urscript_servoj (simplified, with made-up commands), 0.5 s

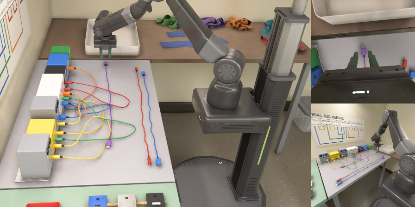R joints 27 57 66 -17 52 72, 583 -399 854, 0 -26 -97, -100 -1 0, 31. Torso joints 431. Base. Camera 564 1259 1689, -13 -82 -56, -99 11 6
servoj([0.4792, 0.9864, 1.1464, -0.2932, 0.9035, 1.2569])
rq_move(184)
set_torso([0.431])
set_base([0.000, 0.000, 0.0000])

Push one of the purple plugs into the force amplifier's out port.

servoj([0.4806, 1.0178, 1.1600, -0.3040, 0.8599, 1.2722])
set_base([0.000, 0.000, 0.0001])
